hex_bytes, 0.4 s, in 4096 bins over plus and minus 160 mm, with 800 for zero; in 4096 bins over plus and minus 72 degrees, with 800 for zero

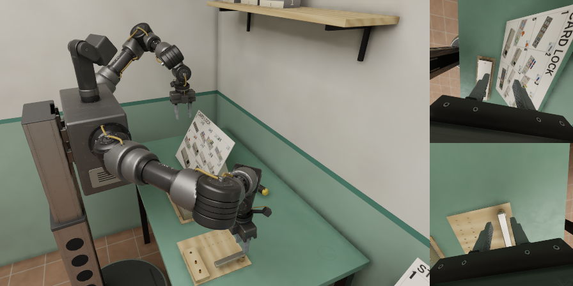R 99 790 719, 4 100 2, 41 0 -91, 38. L -145 548 1276, 0 100 0, 93 0 37, 50. Base. Camera 874, 0 48 88, 100 -1 0

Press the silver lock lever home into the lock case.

80480295C800800800A798008008008008008008AC800800800
